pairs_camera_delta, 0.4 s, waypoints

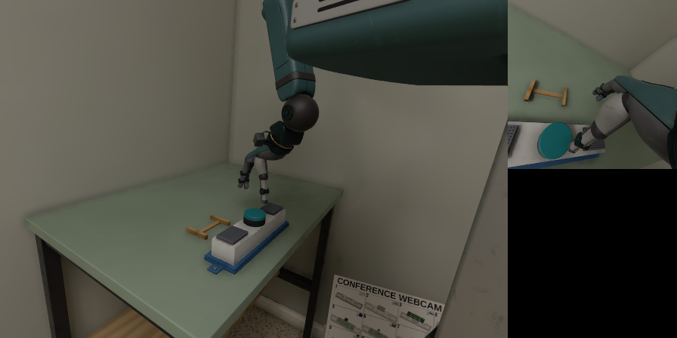R -3 56 658, -15 97 21, -49 -26 84, 96, tips 15 -11 123, 21 106 124, 4 101 126. Base. Camera 1133, 8 -96 -26

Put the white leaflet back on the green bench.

position x=+11 y=-3 z=+15 rotation rx=-0.1 ry=-0.1 rz=+0.1 grip=-1 thumb thumb_x=+0 thumb_y=-1 thumb_z=+0 index index_x=+0 index_y=+0 index_z=+0 middle middle_x=+0 middle_y=+6 middle_z=-1 | base forward=+0 left=+0 turn_left=+0.1
